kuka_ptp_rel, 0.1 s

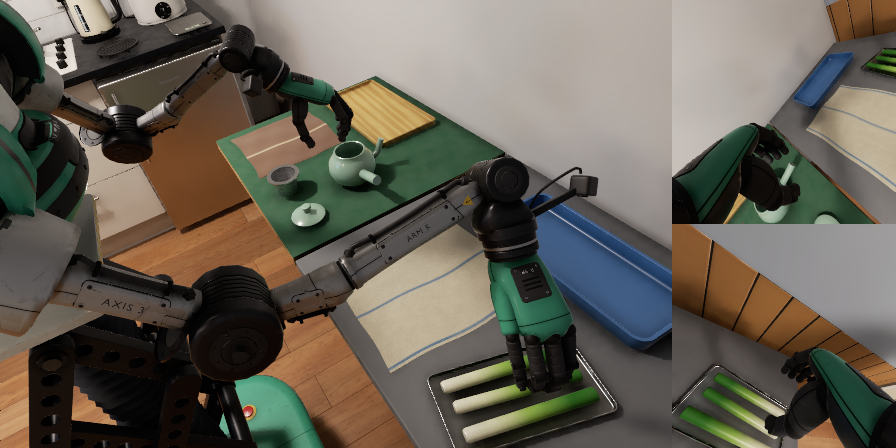R joints 36 11 0 67 -29 -107 90, 517 -407 160, 0 0 -100, -25 -97 0, 64, tips 15 8 124, 21 87 125, 4 87 125, -12 87 122, -28 89 109. L joints 24 24 -28 115 23 -84 18, 480 98 241, 3 -1 -100, -94 33 -3, 44, tips 15 -17 125, 21 -77 125, 4 -77 125, -12 -77 122, -28 -79 109. Torso joints 402. Base. Camera 234 -616 692, 23 71 -66, 88 -44 -17

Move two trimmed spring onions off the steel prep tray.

R: PTP_REL {A1 0.14, A2 -0.29, A3 0.48, A4 0.57, A5 -0.62, A6 -0.32, A7 -0.58}
R: GRIP(64.2)
L: PTP_REL {A1 0.43, A2 0.08, A3 0.03, A4 0.30, A5 0.21, A6 -0.46, A7 0.14}
L: GRIP(44.9)
SET_torso({t1 -8.8})
